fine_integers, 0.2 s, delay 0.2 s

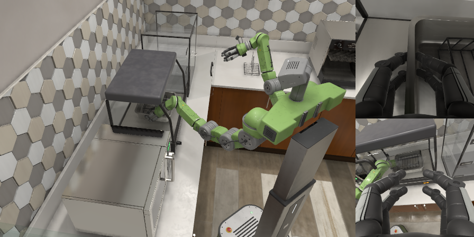R 674 -150 1429, 54 68 -49, 69 -69 -19, 30, tips 19 -23 147, 18 23 147, -18 23 147, -18 -23 146. L 815 388 1071, 57 53 -63, 71 -71 4, 0, tips 18 6 143, 18 -8 147, -18 -4 143, -18 8 144. Camera -509 1090 2323, 62 -45 -65, -59 -81 0
67358,-15045,142859,-21975,-7708,-11546,3007,1887,-2317,14693,1842,2290,14662,-1842,2295,14661,-1842,-2293,14640,81531,38758,107126,-23848,-10195,-11700,0,1843,582,14314,1842,-796,14660,-1842,-382,14314,-1842,850,14427

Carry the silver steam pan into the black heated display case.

71234,-8975,148113,-24089,-8830,-10594,3033,1886,-2320,14697,1842,2252,14709,-1842,2320,14668,-1842,-2375,14632,81956,39623,107257,-23082,-11182,-11634,0,1860,-2092,12345,1842,2322,12731,-1842,2959,11907,-1842,-2121,12632
